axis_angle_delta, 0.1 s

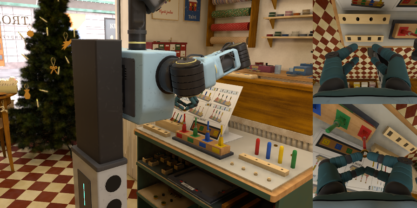R 418 125 155, 19 11 -98, -50 86 0, 6, tips 19 -11 109, 19 11 109, -19 6 109, -19 -7 108. L 371 282 194, 0 -1 -100, 0 -100 1, 30, tips 18 23 131, 19 -23 131, -19 -23 131, -19 23 131. Base. Camera -482 -802 481, 60 77 -23, 79 -61 1

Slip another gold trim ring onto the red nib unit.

right position: 0.1 0.0 -0.2; gripper: 0.0; thumb: 0.0 0.1 -0.1; index: 0.0 -0.3 -0.2; middle: 0.0 -0.2 -0.1; ring: 0.0 0.2 -0.1
left position: 0.0 0.0 0.0; gripper: 3.0; thumb: 0.0 0.1 0.0; index: 0.0 0.0 0.0; middle: 0.0 0.0 0.0; ring: 0.0 0.0 0.0
base: 0.0 0.0 0.0
